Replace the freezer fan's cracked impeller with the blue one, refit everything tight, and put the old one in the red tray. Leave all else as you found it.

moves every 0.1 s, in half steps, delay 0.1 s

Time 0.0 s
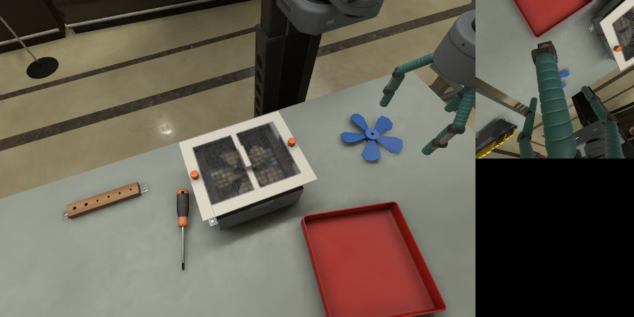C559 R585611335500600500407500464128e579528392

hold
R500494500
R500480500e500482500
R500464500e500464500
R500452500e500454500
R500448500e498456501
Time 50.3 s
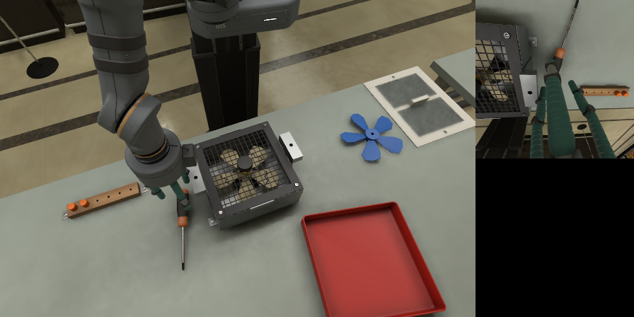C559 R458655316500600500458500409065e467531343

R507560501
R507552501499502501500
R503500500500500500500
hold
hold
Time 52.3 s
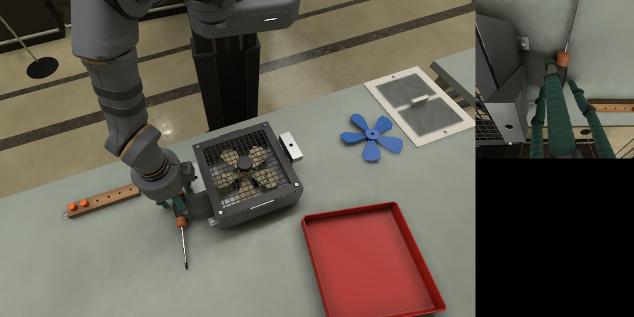C559 R455669317502600500457501410066e462541339

R496502499500500506500
hold
hold
hold
R500500500500500500463
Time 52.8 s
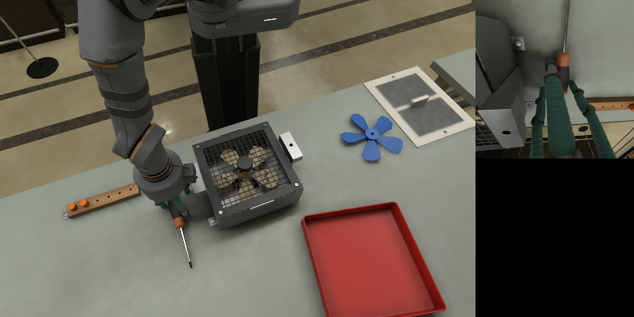C559 R455669316499600500457500410066e463541338

hold
hold
hold
R500500500
hold
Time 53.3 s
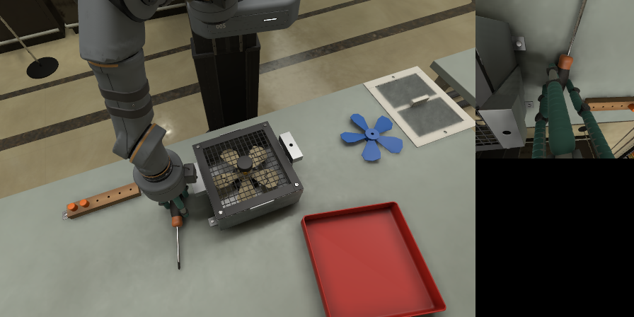C559 R455669316499600500457500410046e464541338

hold
hold
hold
hold
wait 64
R500486500
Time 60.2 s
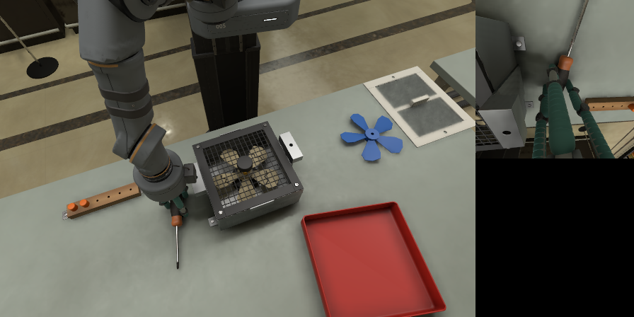C559 R455669316499600500457500410045e464541338

R500468500
R500442500
R501422501
R501406501500500500500
R501402501500502497500
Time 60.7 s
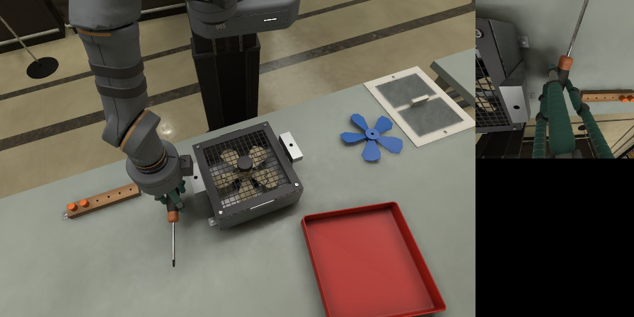C559 R455655316499600499457499410045e466528346

R503406500500510492500
R506414503498520484500
R509430503499534475500
R513444504502544463500
R514456503503548456500
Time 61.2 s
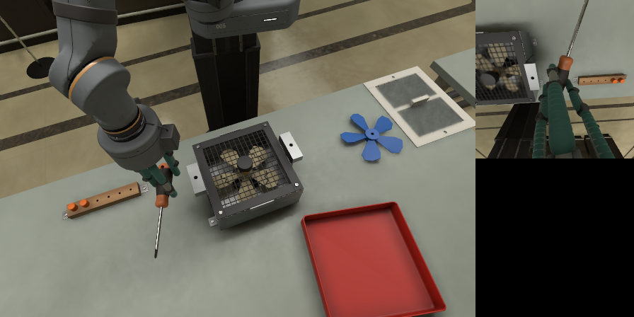C559 R457633317512599498441505419045e462517358

R514464503505550455500
R516466504509550453500
R516464504513550454500
R513464504517546453500
R514464505520544453500
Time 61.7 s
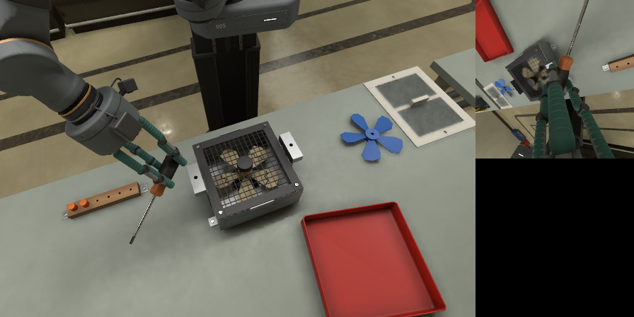C559 R461622318548587491421539454045e448519361

R514460505523542453500
R514456505526540453500
R514454505530536451500
R514452505533532451500
R513452504534528450500
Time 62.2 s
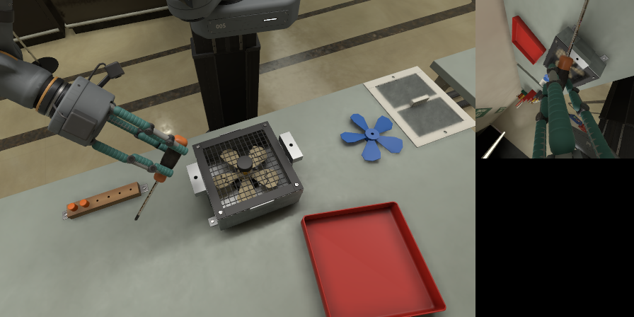C559 R465611319577562486437578496045e435526362

R514452505536526451500
R514458505538522451500
R514464505540520450500
R511474505538516451500
R509482505537510455500
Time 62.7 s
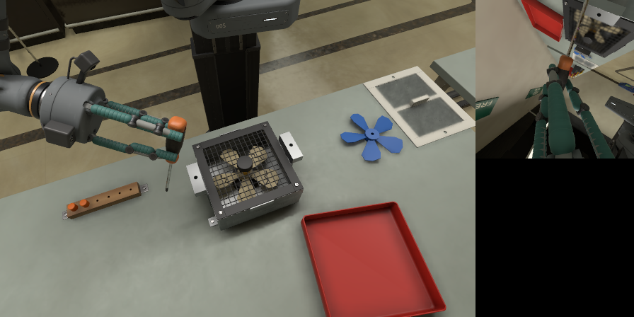C559 R468600321595527483481591536044e424537361

R507488504529506467500
R506494503518504478500
hold
R501500501503500497500
hold
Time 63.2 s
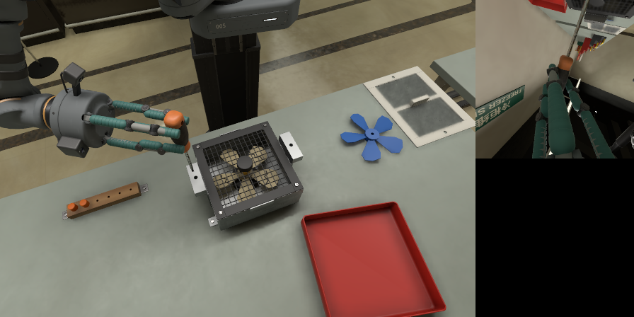C559 R470598322598508482503585553044e421543359

hold
hold
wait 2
R500506500
R499514501
R499522501
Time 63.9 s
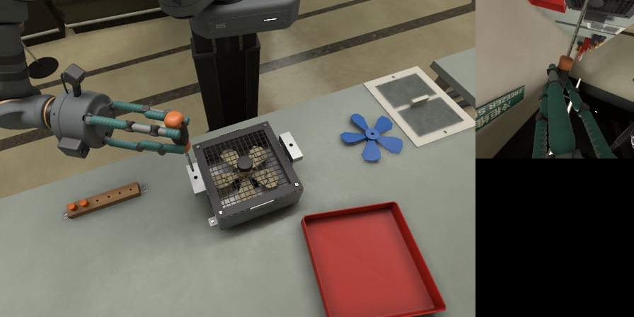C559 R469599322598508482503584553044e421544358

R500526503499500501500
R499528501
R499526501
R500518500
R501512501
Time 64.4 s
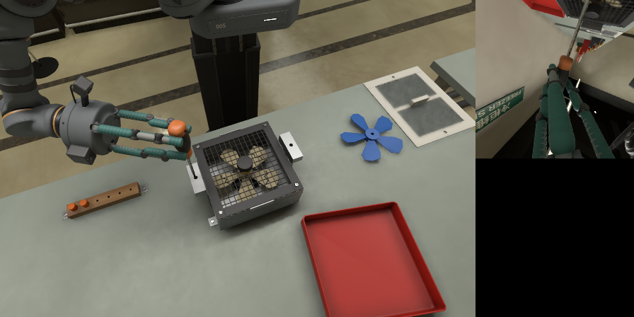C559 R469605322598508481503585553044e419549357

hold
hold
R500512503
R500508503
R502500504
R501496501
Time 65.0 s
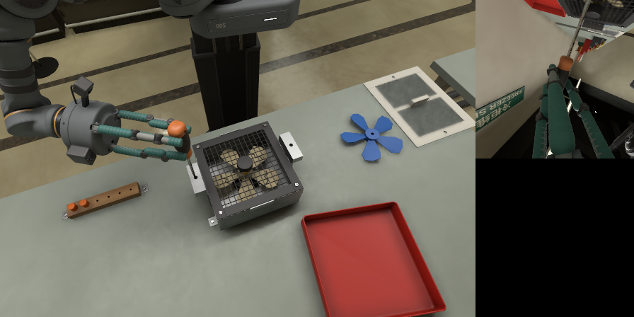C559 R469605322598507481504585552044e419549357

R499496499
hold
R499502499
R499506499
R500508500
